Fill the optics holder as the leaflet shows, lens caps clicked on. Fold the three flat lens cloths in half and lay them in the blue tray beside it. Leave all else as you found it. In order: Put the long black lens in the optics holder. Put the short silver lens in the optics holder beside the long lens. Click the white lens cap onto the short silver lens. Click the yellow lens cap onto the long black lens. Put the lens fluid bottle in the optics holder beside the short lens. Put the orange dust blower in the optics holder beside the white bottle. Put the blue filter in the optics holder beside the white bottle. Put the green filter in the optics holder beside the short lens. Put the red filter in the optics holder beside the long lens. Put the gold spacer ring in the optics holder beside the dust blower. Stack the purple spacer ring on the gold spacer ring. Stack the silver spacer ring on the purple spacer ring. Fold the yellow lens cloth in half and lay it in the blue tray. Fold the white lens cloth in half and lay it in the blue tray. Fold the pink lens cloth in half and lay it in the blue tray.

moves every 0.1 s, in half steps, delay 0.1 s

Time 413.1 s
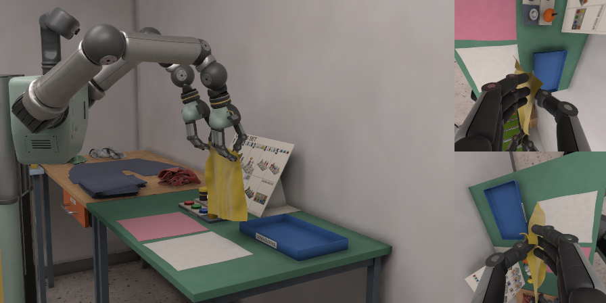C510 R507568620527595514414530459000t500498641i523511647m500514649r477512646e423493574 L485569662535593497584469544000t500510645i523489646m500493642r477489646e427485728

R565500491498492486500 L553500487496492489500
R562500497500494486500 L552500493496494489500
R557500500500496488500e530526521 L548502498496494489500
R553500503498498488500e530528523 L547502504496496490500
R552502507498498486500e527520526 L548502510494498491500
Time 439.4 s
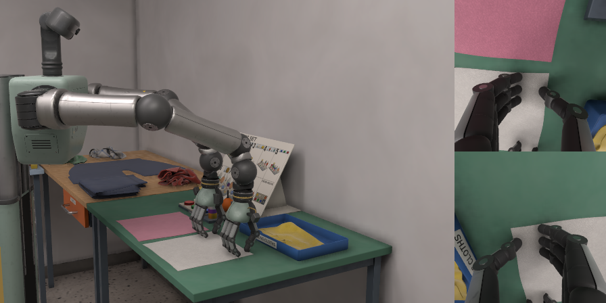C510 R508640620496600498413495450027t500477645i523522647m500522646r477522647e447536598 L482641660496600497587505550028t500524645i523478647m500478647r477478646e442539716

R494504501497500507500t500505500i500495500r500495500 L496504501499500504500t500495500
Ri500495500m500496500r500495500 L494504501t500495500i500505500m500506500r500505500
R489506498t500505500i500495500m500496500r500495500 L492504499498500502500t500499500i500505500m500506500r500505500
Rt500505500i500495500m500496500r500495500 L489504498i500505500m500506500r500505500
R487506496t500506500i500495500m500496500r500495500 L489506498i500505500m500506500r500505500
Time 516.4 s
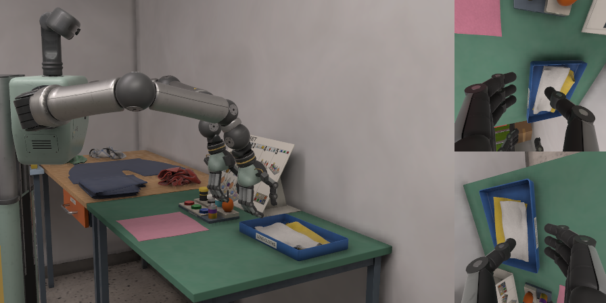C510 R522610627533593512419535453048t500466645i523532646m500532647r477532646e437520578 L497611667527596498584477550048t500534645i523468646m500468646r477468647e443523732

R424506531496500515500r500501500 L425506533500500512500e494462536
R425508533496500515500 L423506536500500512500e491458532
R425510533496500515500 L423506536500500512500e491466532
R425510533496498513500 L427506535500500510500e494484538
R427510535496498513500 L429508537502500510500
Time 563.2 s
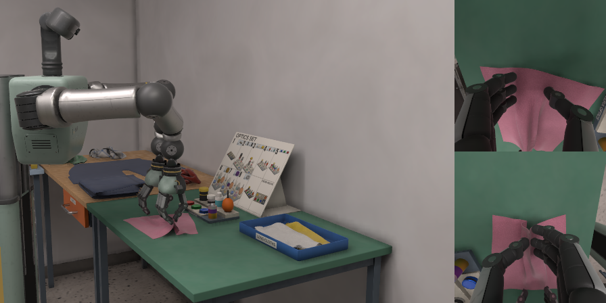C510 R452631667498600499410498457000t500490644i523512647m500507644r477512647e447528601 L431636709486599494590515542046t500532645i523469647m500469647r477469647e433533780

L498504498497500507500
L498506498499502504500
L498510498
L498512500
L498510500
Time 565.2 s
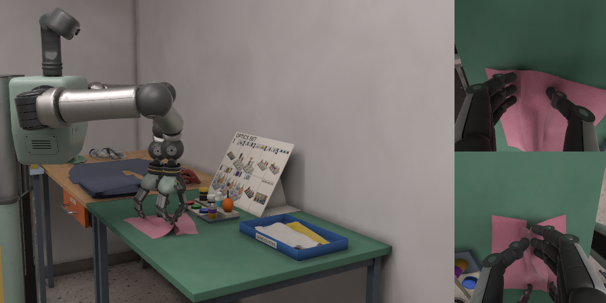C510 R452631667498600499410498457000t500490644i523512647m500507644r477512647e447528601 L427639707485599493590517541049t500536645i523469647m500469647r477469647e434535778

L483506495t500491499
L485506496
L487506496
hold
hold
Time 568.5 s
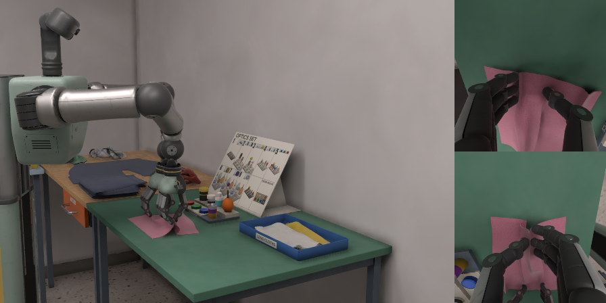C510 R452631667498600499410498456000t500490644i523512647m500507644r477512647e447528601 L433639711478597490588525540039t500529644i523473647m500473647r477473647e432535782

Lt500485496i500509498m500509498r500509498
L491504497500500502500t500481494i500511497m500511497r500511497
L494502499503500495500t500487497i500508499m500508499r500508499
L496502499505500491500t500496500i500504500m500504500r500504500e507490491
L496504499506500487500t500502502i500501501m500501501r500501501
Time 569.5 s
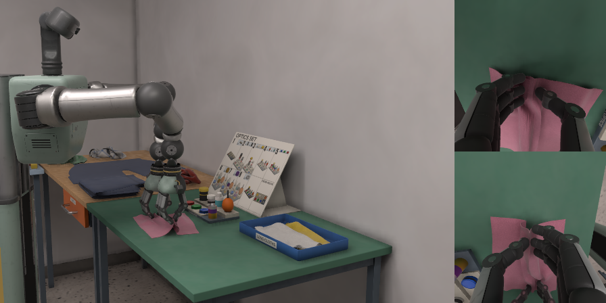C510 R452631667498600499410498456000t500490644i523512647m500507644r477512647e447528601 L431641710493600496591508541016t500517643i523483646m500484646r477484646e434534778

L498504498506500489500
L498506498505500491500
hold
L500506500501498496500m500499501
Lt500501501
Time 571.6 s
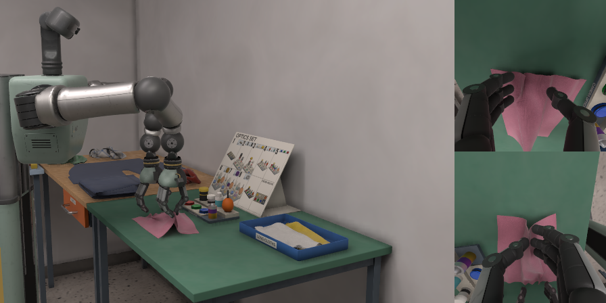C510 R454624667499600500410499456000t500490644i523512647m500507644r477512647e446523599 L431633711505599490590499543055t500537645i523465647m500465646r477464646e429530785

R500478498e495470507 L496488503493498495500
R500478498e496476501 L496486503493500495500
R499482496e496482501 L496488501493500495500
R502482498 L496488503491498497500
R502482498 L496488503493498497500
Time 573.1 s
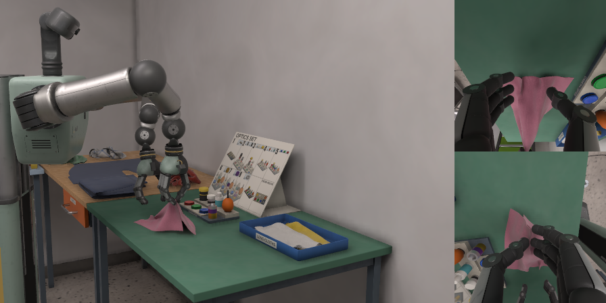C510 R455614666500600500411500455000t500490644i523512647m500507644r477512647e444513599 L430627712513596477589498545055t500537645i523465647m500465646r477464646e419531798

R499498496507500503500 L506500487505500503500t500505500i500495500m500495500r500495500
R499498496509500503500 L509502482507500505500t500508500i500491500m500492500r500492500
R499500496509500505500 L509502480509500505500t500511500i500489500m500489500r500489500
R498498498509500505500 L511500480511500504500t500512500i500489500m500489500r500489500e538486449
R497498496509500505500 L513502480511500506500i500492500m500492500r500492500e537484445
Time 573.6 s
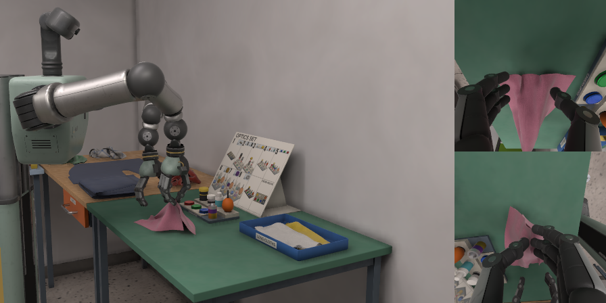C510 R455614666497600507411500455000t500490644i523512647m500507644r477512647e443515593 L433628709509598484589499545076t500547645i523454647m500454647r477454647e427528788

R497498496511500506500 L512502478509500507500
R500500498511500506500 L512502476509500507500
R500500498509500505500 L512502476511498506500
R500498498509500505500 L512502478511500506500
R498498498507500505500 L511502480509500507500
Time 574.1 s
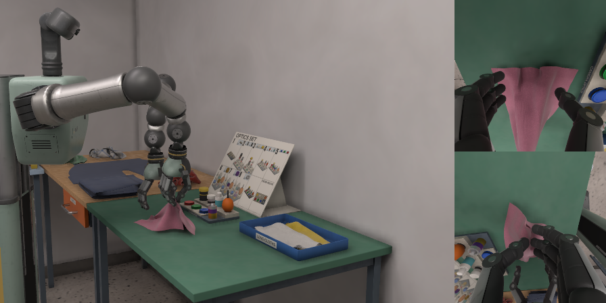C510 R455614665491598516411499455000t500490644i523512647m500507644r477512647e441518587 L436629703503600493589500545085t500552645i523449647m500450647r477450647e435526774

R498498498507500503500 L509502482509500505500
L507502485507500503500
L504502487505500503500
L501508494
L500518498
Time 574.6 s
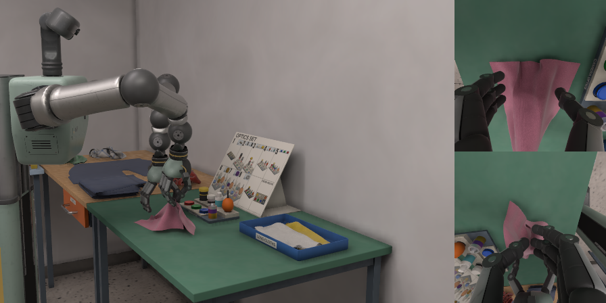C510 R455614665490598518411499454000t500490644i523512647m500507644r477512647e440519585 L438630699499600499589501545085t500552645i523449647m500450647r477450647e439527766

L500524502
L498524502
L498522500
L498522500
L498518500
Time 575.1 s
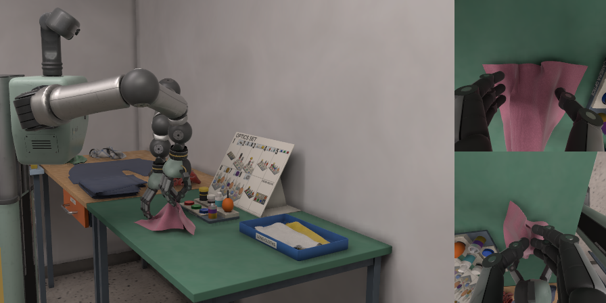C510 R455614665490598518411499454000t500490644i523512647m500507644r477512647e440519585 L439637699499600499589501545085t500552645i523449647m500450647r477450647e439531765

L498514500
L498512500
L498508500
L498504500
L498502500
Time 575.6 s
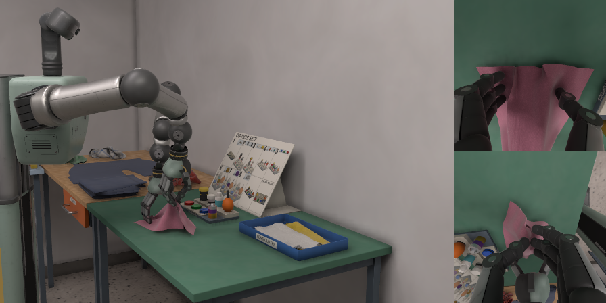C510 R455614665490598518411499454000t500490644i523512647m500507644r477512647e440519585 L439640699499600499589501545085t500552645i523449647m500450647r477450647e439533765

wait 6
L496500501
hold
hold
L498498500
hold
Lt500494500i500503500m500503500r500503500
L498496500t500490500i500506500m500507500r500507500
Lt500488500i500509500m500510500r500510500
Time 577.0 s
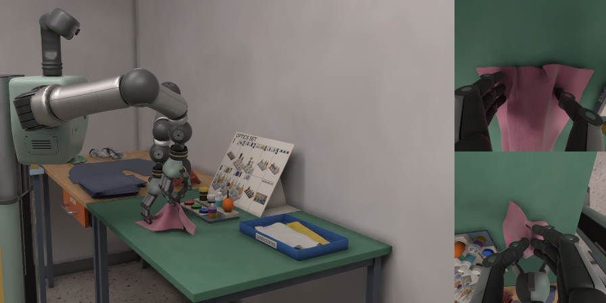C510 R455614665490598518411499454000t500490644i523512647m500507644r477512647e440519585 L438640699499600499589501545078t500548645i523452647m500452647r477452647e439534765

Li500511500m500511500r500511500
Lt500494500i500511500m500511500r500511500
Lt500496500i500512500m500511500r500511500
Lt500493500i500511500m500506500r500506500
Lt500491500i500505500m500505500r500505500
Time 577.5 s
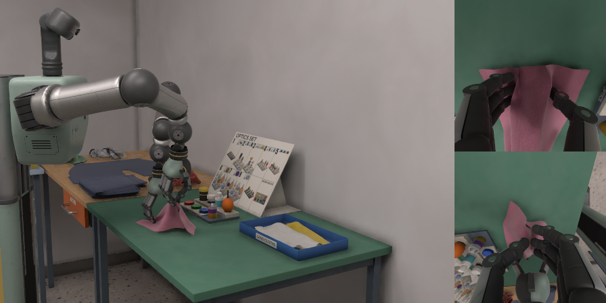C510 R455614665490598518411499454000t500490644i523512647m500507644r477512647e440519585 L438640699499600499589501545053t500538645i523468647m500468647r477467647e439533765

Lt500495500i500504500m500504500r500505500
Lt500495500r500504500
Li500503500r500502500
Lt500488498i500507499m500506499r500505499
Lt500480494i500511497m500511497r500510497
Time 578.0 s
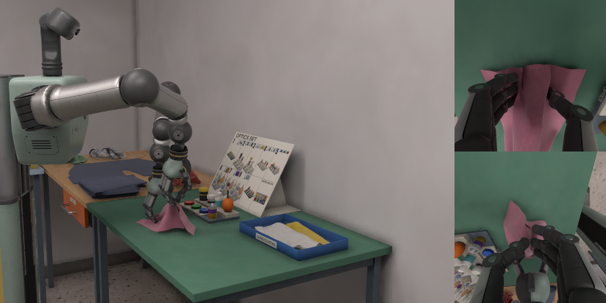C510 R455614665490598518411499454000t500490644i523512647m500507644r477512647e440519585 L438640699499600499589501545040t500530645i523474647m500472646r477472646e439533765

Lt500483495m500510498r500509498
Lt500492498i500506499
Lt500500501i500502501m500502501r500502501
Lt500504502
Lt500504502
Lt500504502i500500501m500500501r500500501
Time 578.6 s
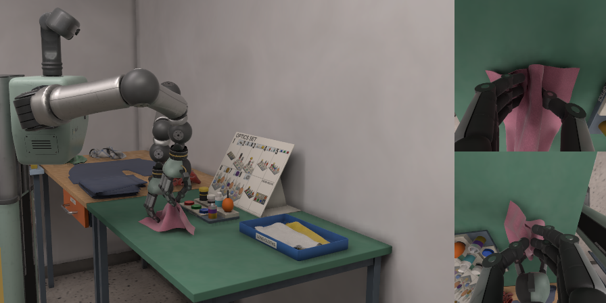C510 R455614665490598518411499454000t500490644i523512647m500507644r477512647e440519585 L438640699499600499589501545019t500518643i523483646m500481646r477481646e439533765

Lt500503502m500499501
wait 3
Lt500495501i500506501m500506501r500506501
Lt500488499i500506500m500512496
Lt500488499m500512496r500507500
Lt500487497m500512495
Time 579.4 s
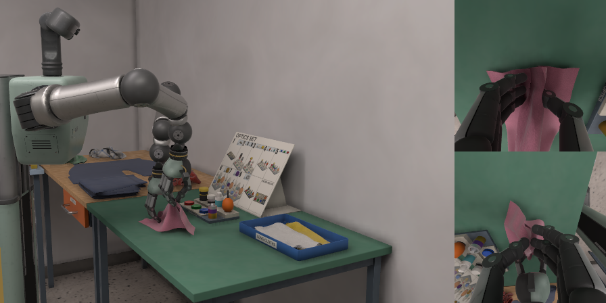C510 R455614665490598518411499454000t500490644i523512647m500507644r477512647e440519585 L438640699499600499589501545005t500513644i523487647m500490644r477486647e439533765

Lt500492498m500511495
Lm500511495
hold
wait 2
R500498498 L498490500
R501496494498500500500 L498482500502500498500e501484494
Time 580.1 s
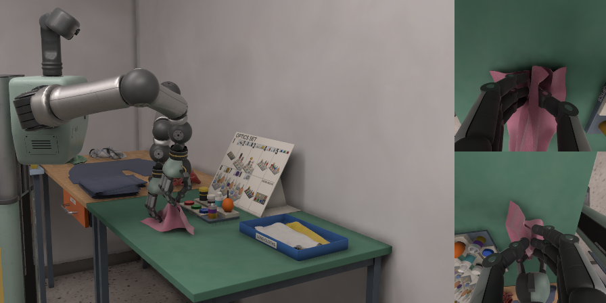C510 R455614665490598518411499454000t500490644i523512647m500507644r477512647e440519585 L438639699499600499589501545001t500510644i523488646m500491644r477488647e439533765

R503496491498502498500 L498480500e501480494
R503496491 L498480498500500498500
R503494491498500498500 L498478498500500498500
R505494491497500496500 L500478498
R505494493 L500478498499500496500
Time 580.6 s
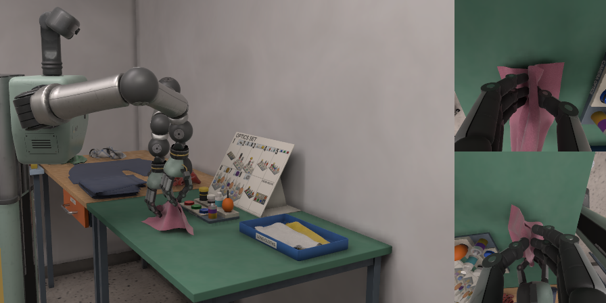C510 R457613663492598517411500455000t500490644i523512647m500507644r477512647e440518584 L439634699501600500589499545001t500510644i523488646m500491644r477488647e439528765

R505494491499500496500 L498480498
R505492491 L498478498499500496500
R505492491497500496500 L500478498
R507492491497500496500 L502478498499500496500
R507492491499498494500t500506498 L503478495
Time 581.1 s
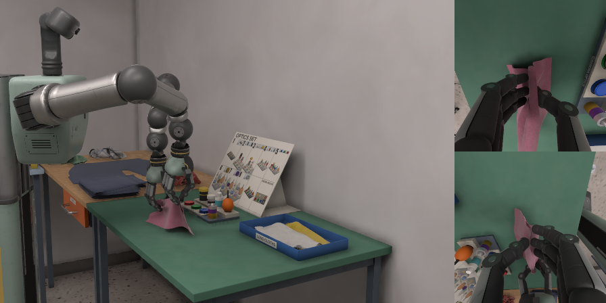C510 R459612660495599515411502455000t500490644i523512647m500507644r477512647e439516583 L439628698504600499589497545001t500510644i523488646m500492644r477488647e439525765

R508492490499498494500 L503480495501498496500
R508492490499500494500 L505478493501498496500
R510490488497500494500 L505478493499500496500
R510490488497500492500 L505478493499500496500
R510490490499500492500 L507478493499498494500
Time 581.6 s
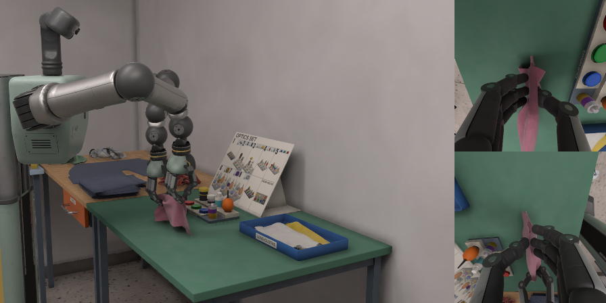C510 R462610657500599514411507454000t500490644i523512647m500507644r477512647e438514581 L441623697508600499589493546001t500510644i523488646m500492644r477488647e438521764

R508490490499500492500 L509478492499498494500
R510488490499498492500 L510478490499498494500e498478488
R512488490499498492500 L510478490499498494500e496466489
R514488487499500492500 L510478490499500494500e496468487
R514486487498500490500 L510478488499500494500e496470489
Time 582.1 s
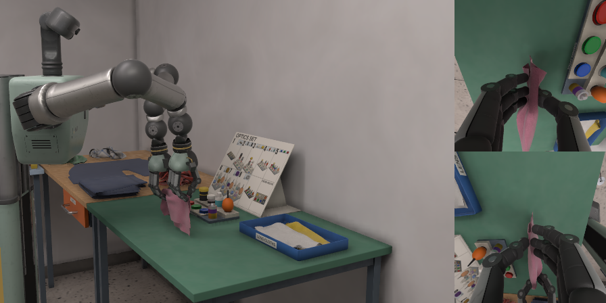C510 R466607654507599513412512454000t500490645i523512647m500507644r477512647e436513579 L444617694513599498587489547001t500510644i523488646m500492644r477488647e438514761

R512486490498500490500 L512478488499498494500
R512488490498498490500 L512478490499498494500
L507486495
R500496498 L500494500500500498500
L498498500
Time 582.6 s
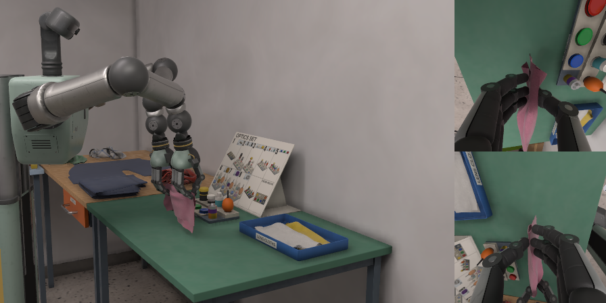C510 R469605652513598512414517453000t500490645i523512647m500507644r477512647e435512577 L447613692517599498587486548001t500510644i523488646m500492644r477488647e437511759

hold
R498498502
hold
hold
hold
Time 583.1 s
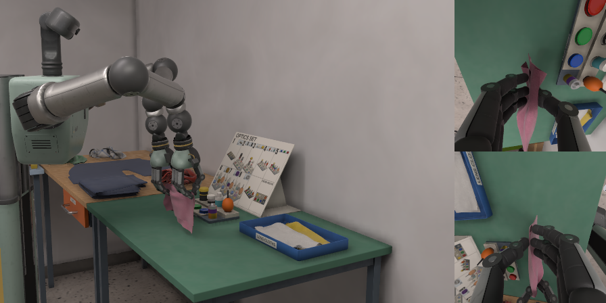C510 R469605652513598512414517453000t500490645i523512647m500507644r477512647e435511577 L447613692517598498587486548001t500510644i523488646m500492644r477488647e437511759

hold
hold
hold
hold
R498498500
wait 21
R499498496 L500498498
R512498478499500496500 L513498480497498496500
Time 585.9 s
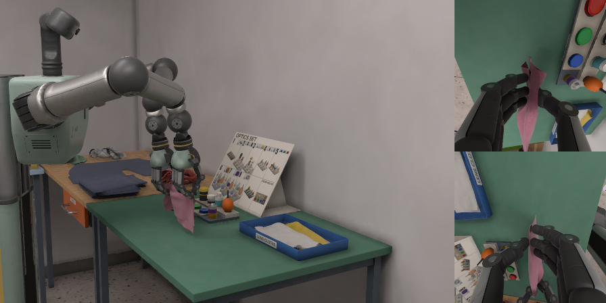C510 R469605652513598512414517452000t500490645i523512647m500507644r477512647e434512577 L447613692517598498587486548001t500510644i523488646m500492644r477488647e437511759

R527500457499500494500 L527500459497498494500
R536500447499500494500e483500474 L536500447497500494500
R537500445497500494500 L536500447497500494500
R536500449497500494500 L536500451497498494500
R535500453497498494500 L537500455497498492500t500494498
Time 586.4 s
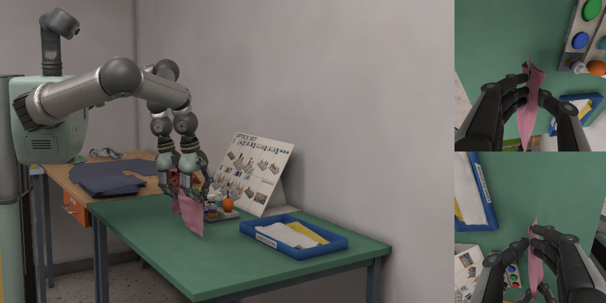C510 R479605639518598511415521452000t500490645i523512647m500507644r477512647e430512570 L457614679522597496585483550001t500510644i523488646m500492644r477488647e440512748

R537500457499498492500 L537500457495500493500
R540500459499500492500 L537500457495500495500
R538500461499500494500 L538502461497500494500e504504467
R540500461499500492500 L540502463497500494500
R539502465499500492500 L541500467495500495500
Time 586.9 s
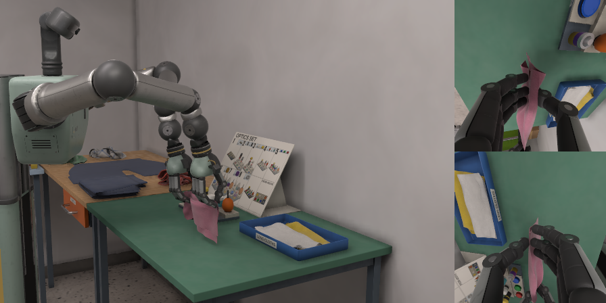C510 R490606627524597510417526451000t500490645i523512647m500507644r477512647e427514565 L468614667527596493584480550001t500510644i523488646m500492644r477488647e442514739

R539502467499500494500 L539502469495498495500
R544502470499500494500 L544502470495498493500
R544502470499500492500 L546504470
R546504470499500492500 L546506470497500494500
R547506468499500492500 L548506470495500495500
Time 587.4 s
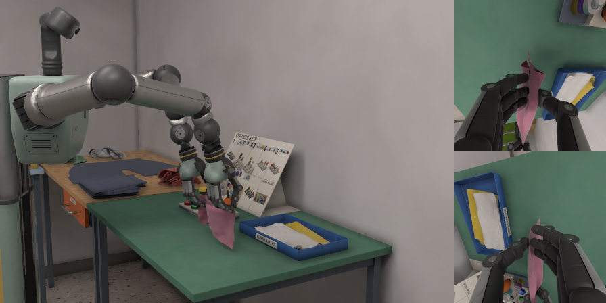C510 R503607618530595509418530451000t500490645i523512647m500507644r477512647e427516564 L481616658531595490583479552001t500510644i523488646m500492644r477488647e442518731

R548508471499500492500e510506510 L548506470495500495500
R548506473499500492500 L548506473495500495500
R549506475499500492500 L547508476495500495500
R545506480499500492500 L546506482
R544506484499500492500 L544506484497500496500
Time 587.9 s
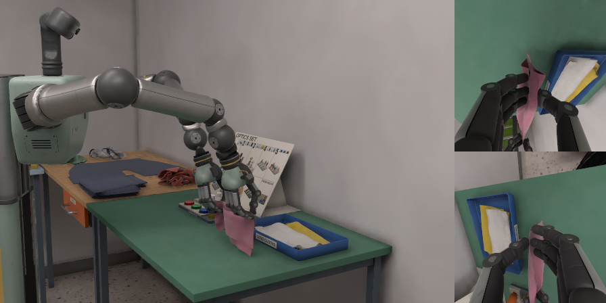C510 R517610611535593509421535450000t500490645i523512647m500507644r477512647e430519567 L495619650534593487582478553001t500510644i523488646m500492644r477488647e442523723

R543504491499500492500 L543504489497500494500
R540502497499500492500 L540504499495500495500e499510484
R539500505499500492500 L538502506e499508492
R537502512501500492500 L537500514497500496500
R536500518501500492500 L536502520497500496500
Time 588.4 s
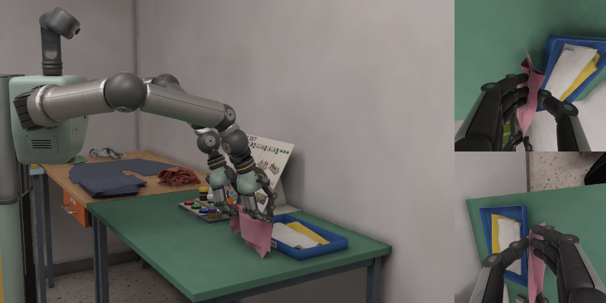C510 R529611611541591509423540450000t500490645i523512647m500507644r477512647e434521572 L506620650537592485581476554001t500510644i523488646m500492644r477488647e442526720

R534498521501500492500 L534502523497500496500
R533500525503500491500 L533500525497500496500
R533500525503502491500 L530500523497500496500
R532500523501500492500 L528502522497500496500
R532502519501500492500 L528504520497500496500
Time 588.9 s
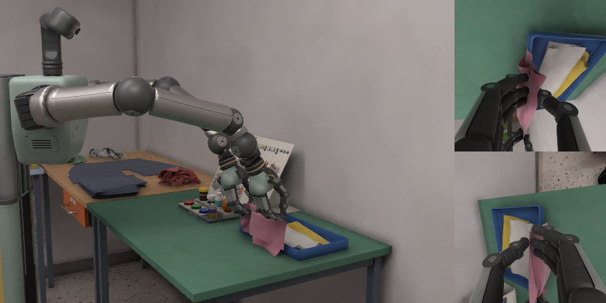C510 R539612616548587510426546451000t500490645i523512647m500507644r477512647e439524579 L516621655539590483580475554001t500510644i523488646m500492644r477488647e443528723

R529504517501500492500 L526504520497500496500
R527508518503500491500 L523504518497500496500
R525510518503500491500 L521504517497500496500
R525510516501500492500 L521504515
R523510516501500492500 L519506517500500498500
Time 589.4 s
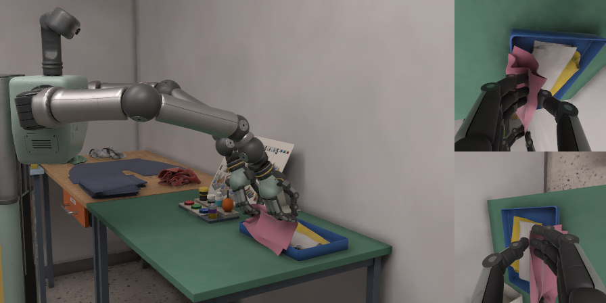C510 R547615621554584512430552451000t500490645i523512647m500507644r477512647e442529584 L523623660542589481580474555001t500510644i523488646m500492644r477488647e443531724

R523510516501500492500 L519506515497500496500
R523512516501500492500 L517506515
R521512515501500494500 L515506514
R520512513501500494500 L514506512
R519512515501500494500 L514506510498500498500
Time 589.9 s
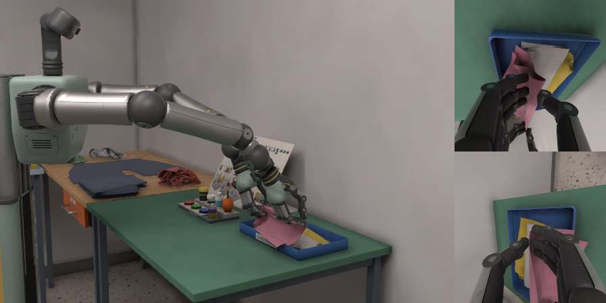C510 R554619625558580513433556452000t500490645i523512647m500507644r477512647e444534590 L529625663543588480579474555001t500510644i523488646m500492644r477488647e444534724

R518512513501500494500 L512508512
R517514515501500496500 L513508514
R517514513501502496500 L512508510
R517516513501500494500 L510508510500502498500
R516514509 L508508509
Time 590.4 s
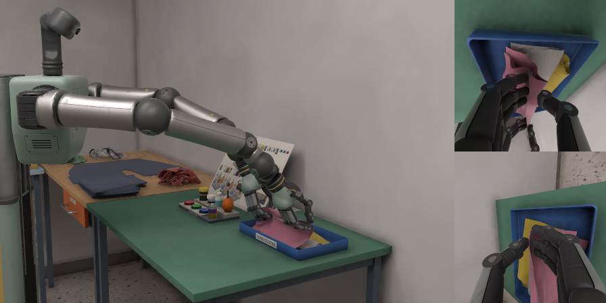C510 R560623628562577514436560453000t500490645i523512647m500507644r477512647e446540597 L533628665543588479580474554001t500510644i523488646m500492644r477488647e443538723

R507508507 L503504506
hold
hold
hold
hold
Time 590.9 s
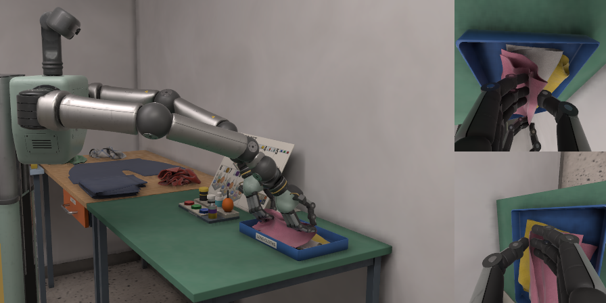C510 R561624629563577514436561453000t500490645i523512647m500507644r477512647e447541599 L534629665544588479580473554001t500510644i523488646m500492644r477488647e443539722

hold
R494498503 L497498505
R495496505 L495498505
hold
R496496503
hold
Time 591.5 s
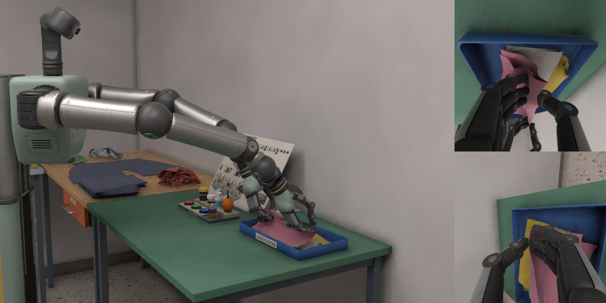C510 R561624629563577514436561453000t500490645i523512647m500507644r477512647e447541599 L533629666544587479580473554001t500510644i523488646m500492644r477488647e443538722

hold
R501502504502500498500 L499500504
R505508507 L503502506
R506512509500500498500 L505504507
R506510509499500496500 L505504507
R507508507 L503504508
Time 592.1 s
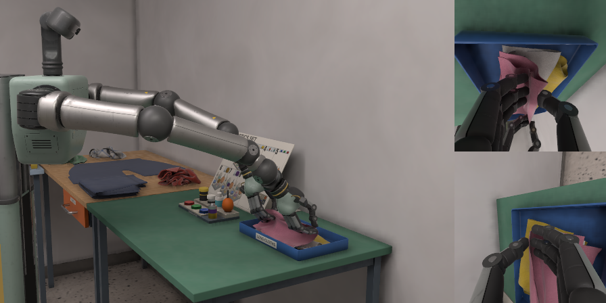C510 R563627631564575514437562453000t500490645i523512647m500507644r477512647e447545602 L535630667543588479580474554001t500510644i523488646m500492644r477488647e443540721

R507510507501500496500 L503502508
R505510507501500496500 L503502508
R505508507501500496500 L503502508
R505510507 L503502508
R505510507499502496500 L503502508
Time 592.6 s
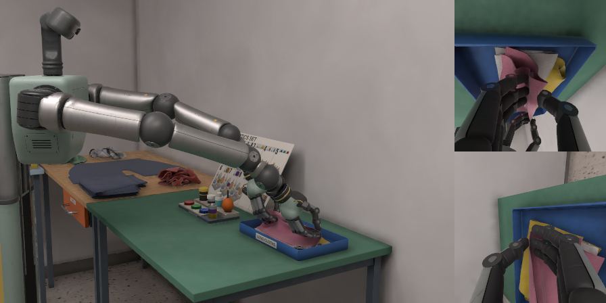C510 R566630632566574515439564454000t500490645i523512647m500507644r477512647e447550608 L537632668543588479580474554001t500510644i523488646m500492644r477488647e442543719

R508508509 L501504508
R505510505501500496500 L501504508
hold
R494498501
Lm500511495
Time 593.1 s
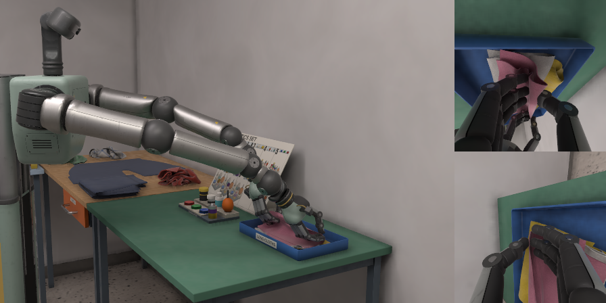C510 R569633634568572516441566454000t500490645i523512647m500507644r477512647e447555614 L539633669543588479580474554001t500510644i523488646m500492644r477488647e442545717

hold
hold
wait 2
L493498505
hold
hold
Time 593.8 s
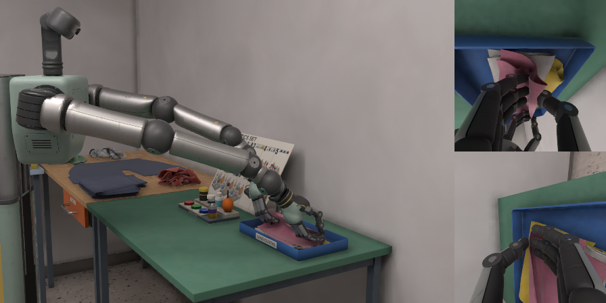C510 R569633634568572516441566454000t500490645i523512647m500507644r477512647e447555614 L539633669543588479580474554001t500510644i523488646m500492644r477488647e442544717

hold
Rt500490500m500504503
Rt500487501
Rt500486502
Rt500485501
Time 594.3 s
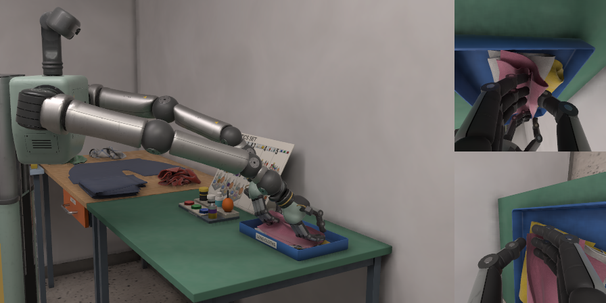C510 R569633634568572516441566454013t500480646i523512647m500510646r477512647e447555614 L539633669543588479580474554001t500510644i523488646m500492644r477488647e442544717

Rt500485501
Rt500486500
Rt500486499
Rt500487499
Rt500490499
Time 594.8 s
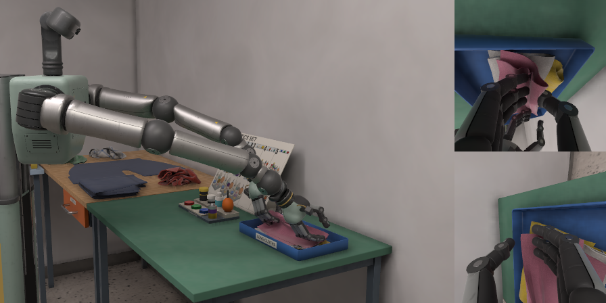C510 R569633634568572516441566454033t500460646i523512647m500511647r477512647e447555614 L539633669544588479580474554001t500510644i523488646m500492644r477488647e442544717

hold
hold
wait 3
Lt500511500m500497503
Lt500516503
Lt500519504
